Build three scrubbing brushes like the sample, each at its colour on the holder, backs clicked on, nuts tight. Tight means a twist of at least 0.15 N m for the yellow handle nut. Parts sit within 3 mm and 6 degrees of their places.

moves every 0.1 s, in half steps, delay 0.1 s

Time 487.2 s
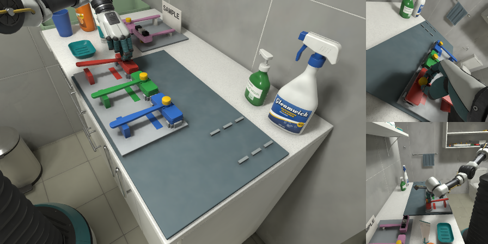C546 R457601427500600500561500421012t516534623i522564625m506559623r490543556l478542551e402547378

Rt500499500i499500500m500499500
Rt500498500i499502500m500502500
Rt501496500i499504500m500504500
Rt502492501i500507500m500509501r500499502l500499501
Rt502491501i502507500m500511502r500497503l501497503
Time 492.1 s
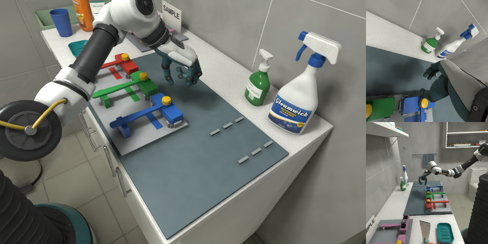C546 R505592380500600500599500513033t515523624i523571626m506571625r490540566l479539560e438572314

hold
hold
hold
hold
B499501500
B493506499
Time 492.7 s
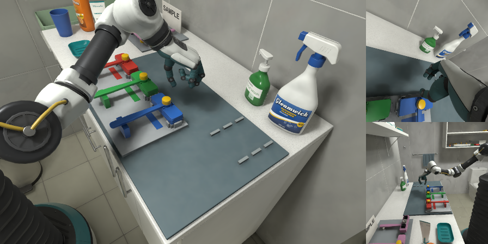C546 R506592379500600500599500513033t515523624i523571626m506571625r490540566l479539560e439570311

B484514497
B477520496
B476520496
B484513497
hold
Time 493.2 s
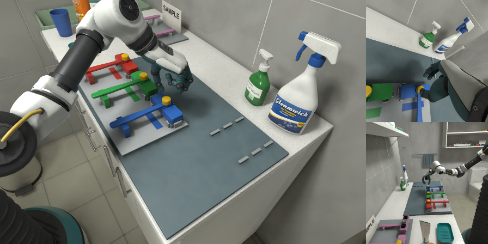C546 R496592372500600500599500512033t515523624i523571626m506571625r490540566l479539560e429570304

hold
hold
hold
hold
hold
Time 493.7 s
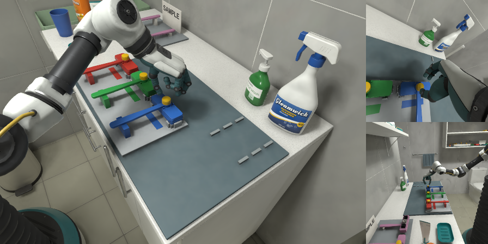C546 R497593371499600500599501512033t515523624i523571626m506571625r490540566l479539560e428570304

hold
hold
hold
hold
R498510504
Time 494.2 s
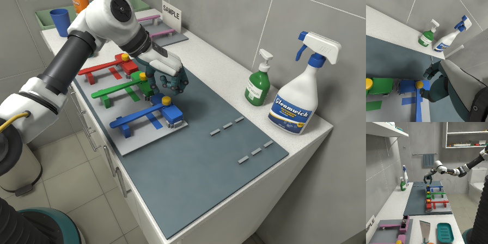C546 R495592370500600500599500512033t515523624i523571626m506571625r490540566l479539560e428570304

R497520505500498500500
R496528503
R496526500
R496516498
hold
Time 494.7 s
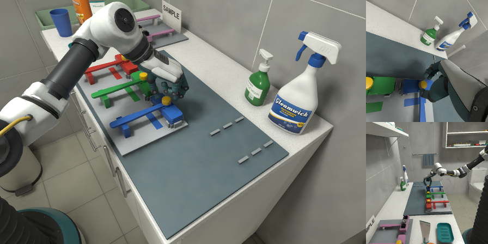C546 R495598371500600500599500513033t515523624i523571626m506571625r490540566l479539560e426572304

hold
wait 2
R498502499t500510500i500489500m500489500
R496506498499502497500t500508499i500495499m500496499r500500499l500500499
Rt500503500i500496500m500497500r499500500l501500500
R496500500t500502499i500497499m500498499r499500500
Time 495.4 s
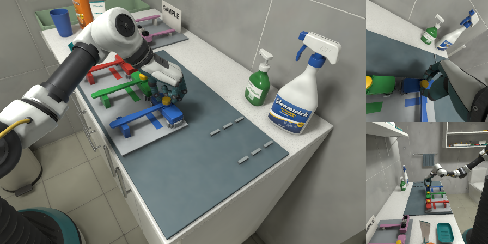C546 R495600371500600500599500512021t515529624i523564626m506564625r490540566l478539560e425573304

Rt501517495i499489497m500490497r500500498l500500499
Rt503530488i498483494m499484494r500500497l500500497
Rt504535484i497482493m499483492l501500497
Rr500500497l501501497
R498498499t504534484m500483492r500500497
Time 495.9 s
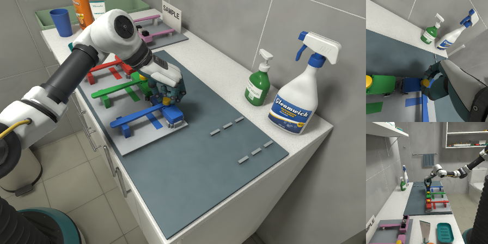C546 R495600371501600500599500512015t516532623i524561624m505562624r490540563l479539557e425573304

R498500499i498483493l500500498
R498502499r500500497l500500498
R498504499500502500500
R498504499500518500500t503534484i497483494r500501497l500501498
R498504499499536502500
